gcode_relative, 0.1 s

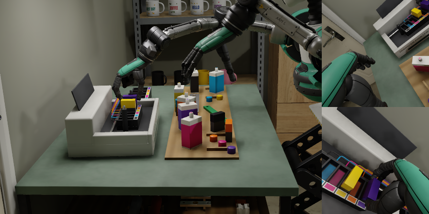R 693 -4 112, 1 1 -100, 100 5 1, 41, tips 14 18 124, 25 74 125, 6 74 125, -10 43 56, -22 42 51. L 426 301 247, 0 0 -100, -100 0 0, 96, tips 15 12 123, 21 -106 124, 4 -106 125, -13 -107 122, -28 -104 102. Base. Camera 433 1465 528, 10 -95 -29, -99 -9 -4

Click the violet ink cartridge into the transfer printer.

T1 G91 G1 X-0.1 Y0.8 Z3.3 A0.0 B0.0 C0.0 S42.5
T1 M100 (thumb) 0.0 -1.2 0.1
M100 (base) 0.3 0.1 0.0
